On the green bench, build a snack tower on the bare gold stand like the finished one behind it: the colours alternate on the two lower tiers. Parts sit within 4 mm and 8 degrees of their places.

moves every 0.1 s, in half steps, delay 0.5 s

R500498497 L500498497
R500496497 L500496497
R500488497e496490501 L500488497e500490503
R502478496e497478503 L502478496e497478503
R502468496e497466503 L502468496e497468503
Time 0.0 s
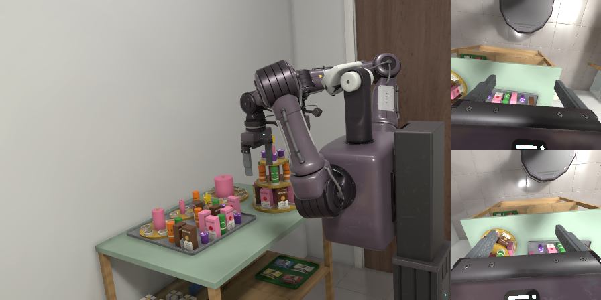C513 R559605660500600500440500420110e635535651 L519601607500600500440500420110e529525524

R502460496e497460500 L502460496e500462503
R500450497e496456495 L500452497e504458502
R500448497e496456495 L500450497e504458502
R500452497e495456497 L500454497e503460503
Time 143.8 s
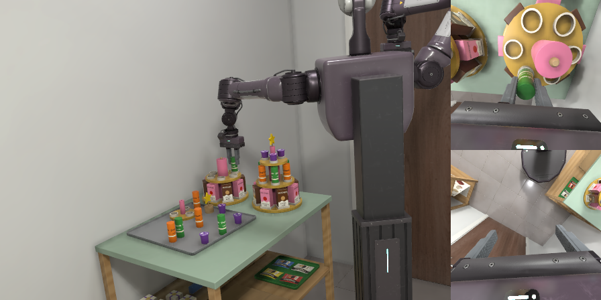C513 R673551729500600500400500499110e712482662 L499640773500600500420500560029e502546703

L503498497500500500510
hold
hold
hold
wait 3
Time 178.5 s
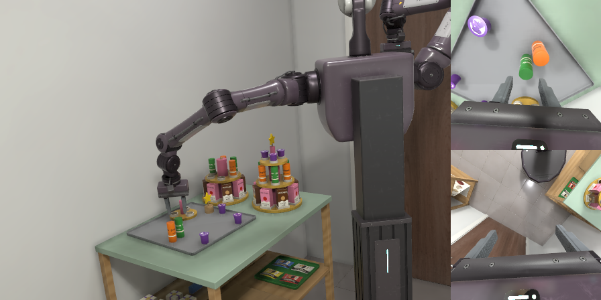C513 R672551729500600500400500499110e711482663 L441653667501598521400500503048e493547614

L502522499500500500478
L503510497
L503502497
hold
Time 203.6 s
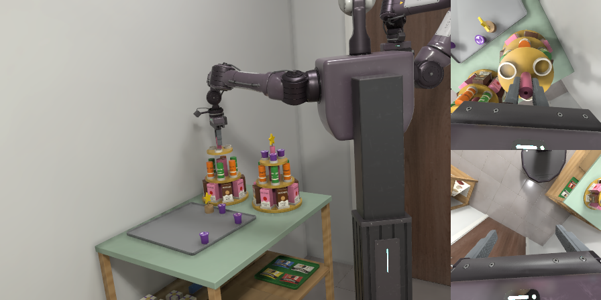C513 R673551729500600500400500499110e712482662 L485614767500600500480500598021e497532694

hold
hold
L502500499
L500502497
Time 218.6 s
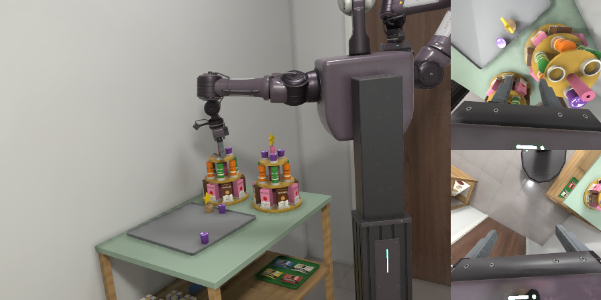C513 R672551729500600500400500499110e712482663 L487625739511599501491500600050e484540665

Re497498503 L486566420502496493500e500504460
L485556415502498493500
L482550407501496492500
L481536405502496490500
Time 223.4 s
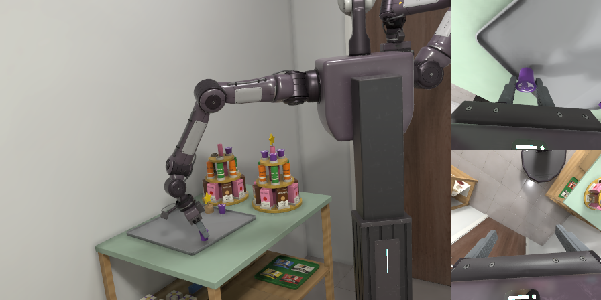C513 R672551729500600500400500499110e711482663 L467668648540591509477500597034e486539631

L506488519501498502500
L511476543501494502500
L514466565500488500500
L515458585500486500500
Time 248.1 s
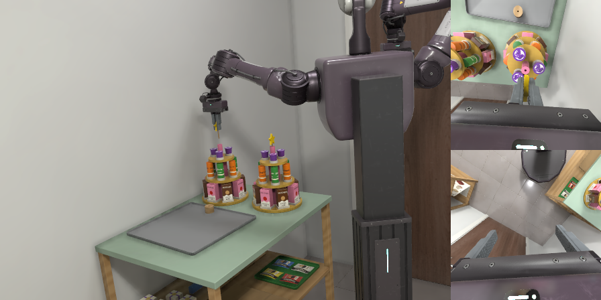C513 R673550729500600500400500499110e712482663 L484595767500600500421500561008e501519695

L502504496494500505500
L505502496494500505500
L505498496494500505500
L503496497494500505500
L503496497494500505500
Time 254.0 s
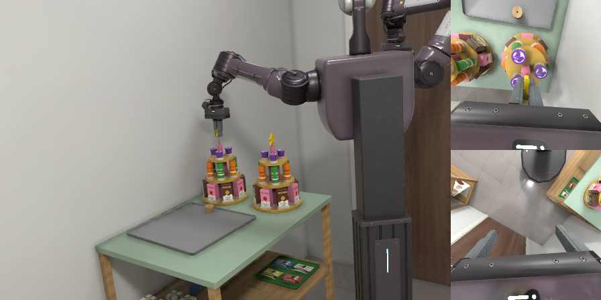C513 R673551729500600500400500499110e712482663 L485604768498600497421500561008e502521698

L503508497
L503508497
L502508496
L502508496
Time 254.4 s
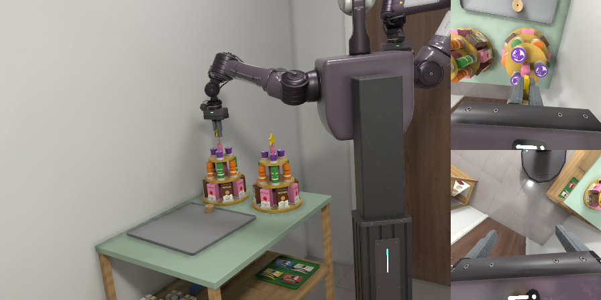C513 R672550729500600500400500499110e712482663 L485604768503600503421501561008e499522694

L503508497
L503508497
L503508497
L503508497
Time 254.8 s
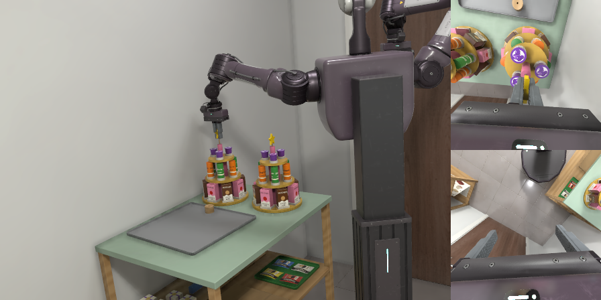C513 R673550729500600500400500499110e712482663 L485606768503600503421501561008e499523694

L503508497
L502508499
L502506499
L503506497
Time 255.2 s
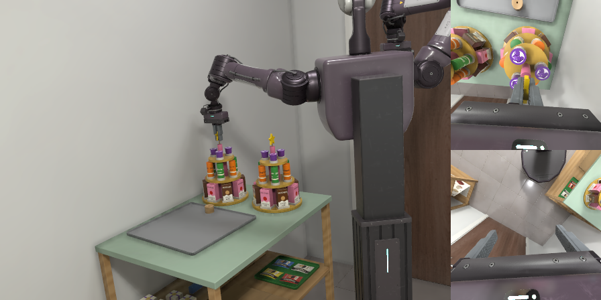C513 R672550729500600500400500499110e712482663 L485609768503600503421501561008e498524694

hold
hold
hold
L500502497501500502514
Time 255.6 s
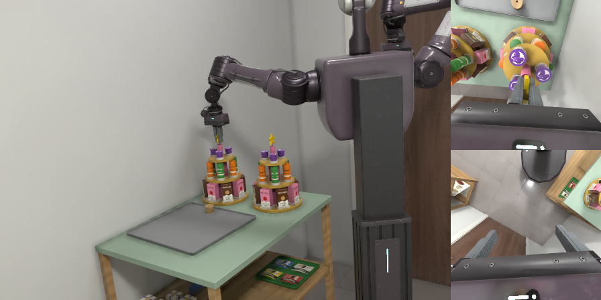C513 R672550729500600500400500499110e712482663 L485611768503600503421501561008e498525695

hold
hold
hold
hold
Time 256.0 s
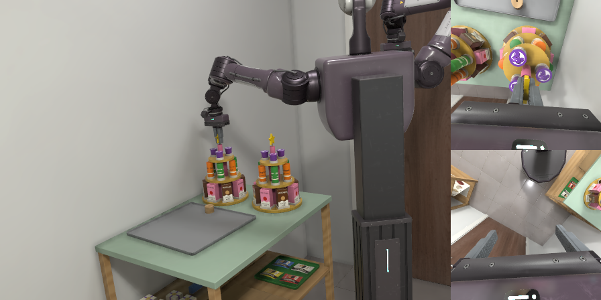C513 R673551729500600500400500499110e712482663 L485612768503600503421501561008e498525695

hold
hold
L503496497500500500500
hold
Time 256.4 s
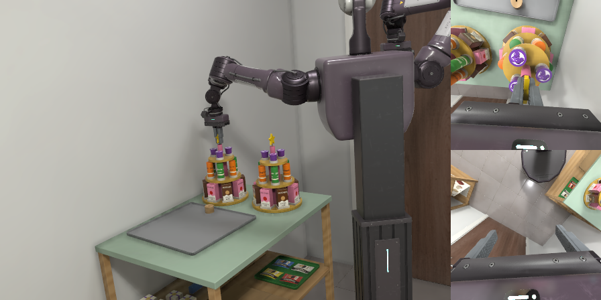C513 R673551729500600500400500499110e712482663 L485612768503600503421500561013e498525694

hold
hold
L502480496
L502462496
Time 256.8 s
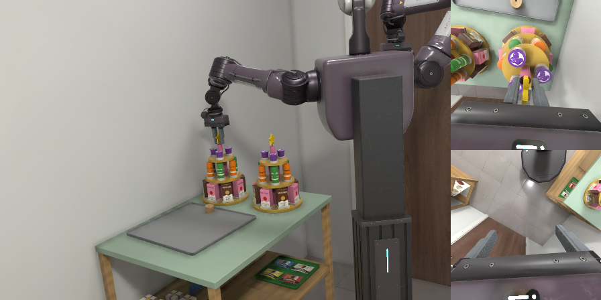C513 R672550729500600500400500499110e712482663 L485612768503600503421500561022e498525694

L503442497
L503432497
L505434496498500501500
L505444496497500503538
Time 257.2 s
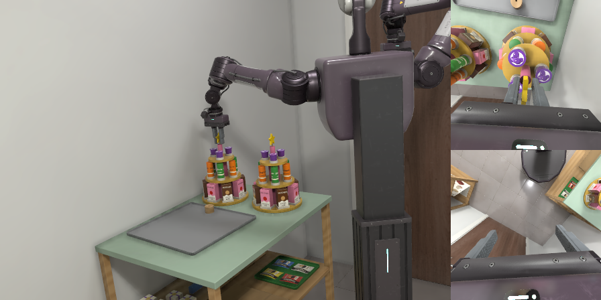C513 R672551729500600500400500499110e712482663 L485611768503600503421501561022e498525694

L500462497495500504500
L500476497495500504500e524482522
L502490496497500503500
L502494496
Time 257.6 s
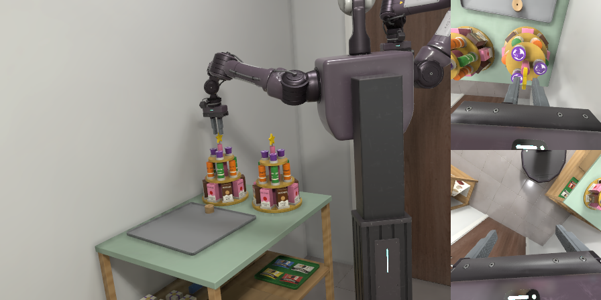C513 R673550729500600500400500499110e712482663 L485599768503600503421500561022e499521693

hold
L502498496
hold
hold
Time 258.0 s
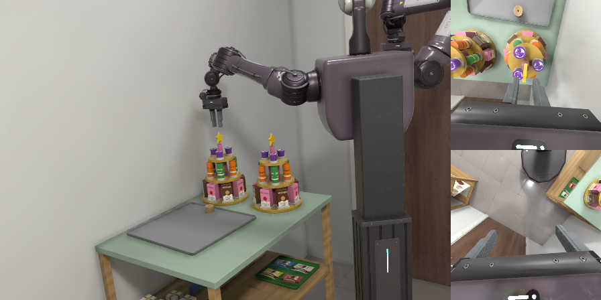C513 R673551729500600500400500499110e712482663 L485592768500600500421500561031e502517696

hold
R503496497 L503494497
R503482497e497482505 L503480497e507484508
R502466496e497464505 L502464496e507466508
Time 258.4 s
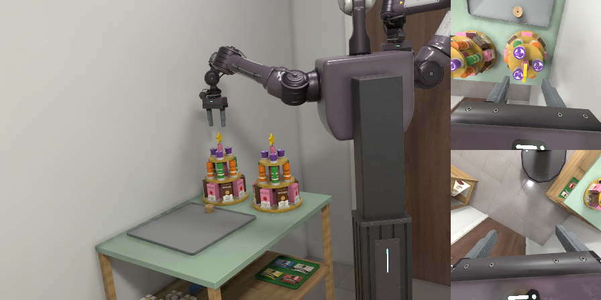C513 R672550729500600500400500499110e712482662 L484592768500600500421500561060e503516696

R502454496e495454504 L502450496e508458509
R503450495e493454504 L503448495e508458509
R503454497e494456505 L505452496e508460509
R503460500e495458507 L503458497e506462510
R503462500e498460507 L503462497e505464509
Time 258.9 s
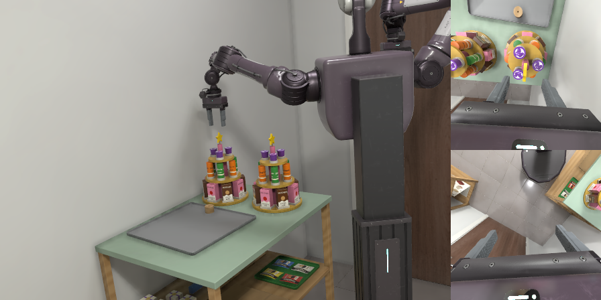C513 R673549729500600500400500499110e712480662 L484590768500600500421500561060e503515696

R503468497e502464509 L503468497e504466507
R502480496e505472509 L503480497e502474509
hold
hold
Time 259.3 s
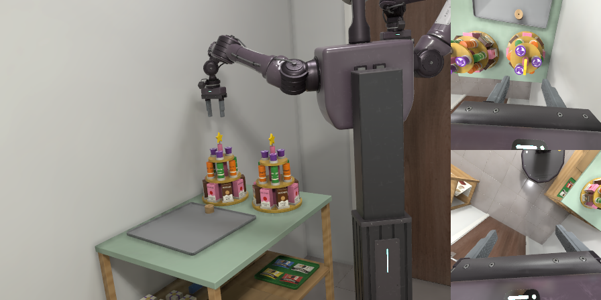C513 R672538729500600500400500499110e711471662 L484580768500600500421500561060e503505696

hold
R503498497
hold
hold
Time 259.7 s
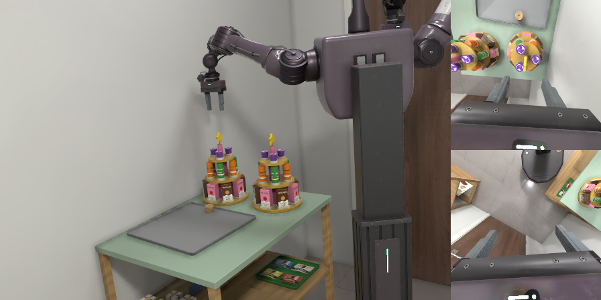C513 R672532729500600500400500499110e712463662 L484573768500600500421500561060e503498696

hold
hold
hold
hold
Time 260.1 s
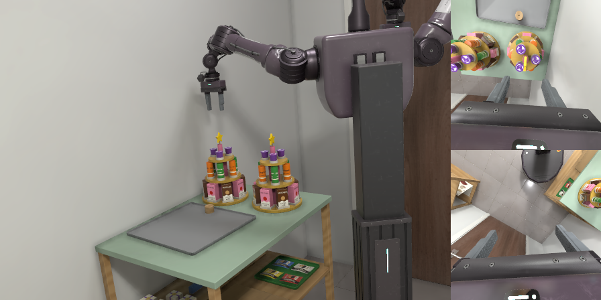C513 R672532729500600500400500499110e712463663 L484574768500600500421500561060e503497696

hold
hold
hold
hold
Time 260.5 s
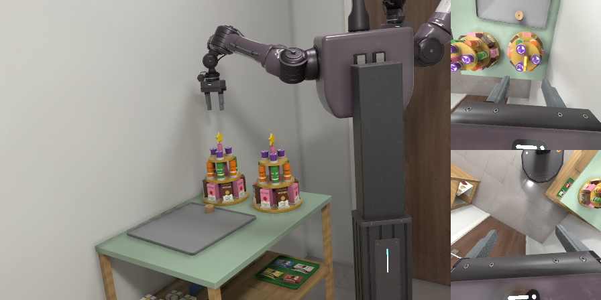C513 R672532729500600500400500499110e712463663 L485573768500600500421500561060e503497696

hold
hold
hold
hold
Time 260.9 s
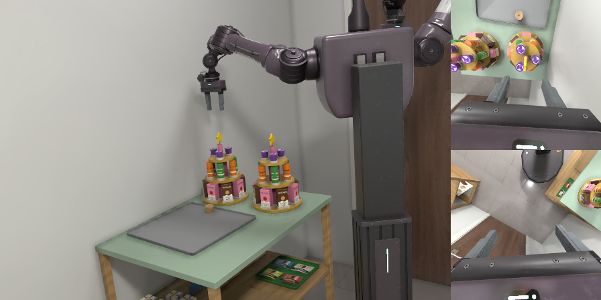C513 R672532729500600500400500499110e712463663 L485573768500600500421500561060e503497696

done
